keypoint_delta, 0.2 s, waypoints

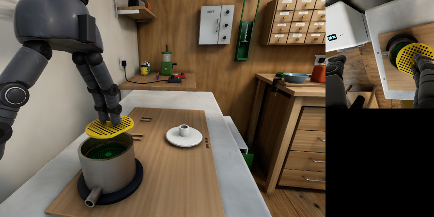R -146 116 223, -8 98 -19, 40 21 89, 152, tips 0 -92 177, 15 91 178, -15 91 178. Camera 287, -1 37 93, 100 1 0

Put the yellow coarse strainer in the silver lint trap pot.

R493513483499500501501500500t500500500i500500500m500499500
